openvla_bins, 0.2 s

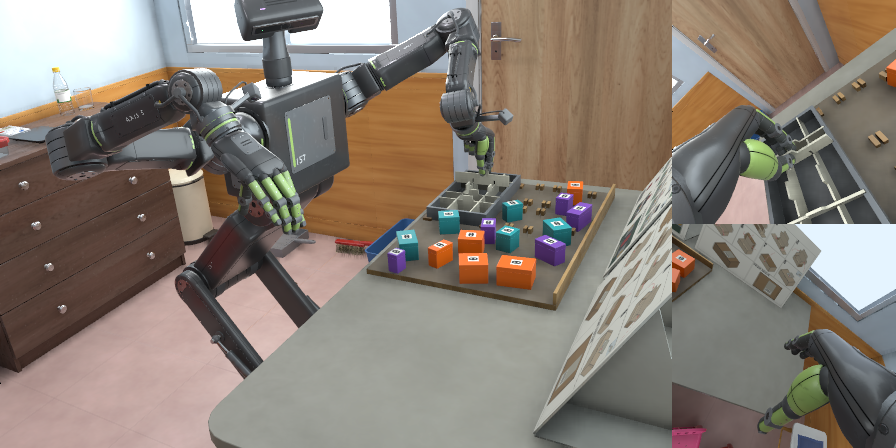R -105 -15 1050, 10 91 41, 79 18 -58, 96, tips 15 -12 123, 21 106 124, 4 106 125, -13 107 122, -28 104 102. L 359 -133 1614, 14 88 46, -50 47 -73, 0, tips 15 -39 124, 24 -53 126, 7 -53 125, -10 -42 56, -22 -41 51. Camera 658, -10 -91 -41

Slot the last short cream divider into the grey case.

128 128 128 128 128 128 255 128 128 128 128 128 128 128 128 128 128 128 128 128 128 128 128 131 129 128 128 128 0 128 128 128 128 128 128 128 128 128 128 128 128 128 128 128
